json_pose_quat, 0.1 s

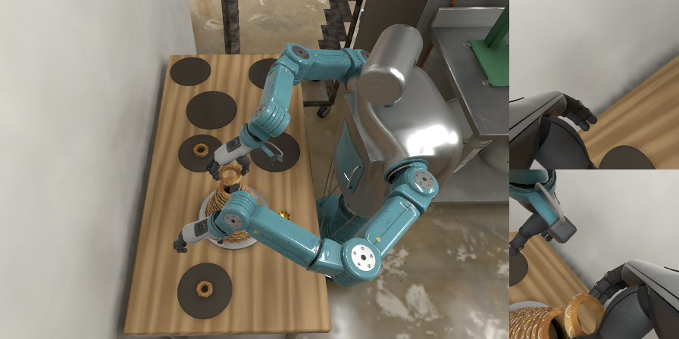R 558 117 1158, 2 0 -100, 100 0 2, 57, tips 15 12 125, 21 83 126, 4 84 126. L 657 276 1084, 0 0 -100, -100 0 0, 80, tips 15 1 124, 21 -94 125, 4 -94 125. Base. Camera 576 630 1976, -9 -53 -84, -99 15 1
{"right": {"position": [0.558, 0.117, 1.158], "rotation": [0.006, 0.706, 0.708, 0.007], "gripper": 0.057, "thumb": [0.015, 0.012, 0.125], "index": [0.021, 0.083, 0.126], "middle": [0.004, 0.084, 0.126]}, "left": {"position": [0.657, 0.276, 1.084], "rotation": [0.001, 0.706, -0.708, 0.000], "gripper": 0.080, "thumb": [0.015, 0.001, 0.124], "index": [0.021, -0.094, 0.125], "middle": [0.004, -0.094, 0.125]}, "base": [0.000, 0.000, 0.000]}

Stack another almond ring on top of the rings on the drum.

{"right": {"position": [0.558, 0.118, 1.154], "gripper": 0.042, "thumb": [0.016, 0.025, 0.123], "index": [0.021, 0.075, 0.125], "middle": [0.004, 0.078, 0.124]}, "left": {"index": [0.021, -0.095, 0.125]}}
